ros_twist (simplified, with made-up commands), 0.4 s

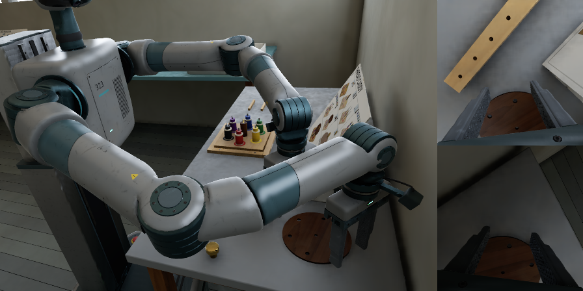R 743 -315 38, 0 0 -100, -78 -63 0, 70. L 628 -171 37, -1 0 -100, 78 63 -1, 70. Base. Camera 579 -788 583, -16 85 -50, 99 13 -10

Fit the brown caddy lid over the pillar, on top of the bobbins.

right_twist: {linear: {x: -0.001, y: 0.002, z: -0.044}, angular: {x: 0.00, y: 0.00, z: 0.00}}
right_gripper: {position: 0.070}
left_twist: {linear: {x: 0.003, y: -0.004, z: -0.042}, angular: {x: 0.00, y: 0.00, z: 0.00}}
left_gripper: {position: 0.070}
cmd_vel: {linear: {x: 0.000, y: 0.000}, angular: {z: 0.000}}
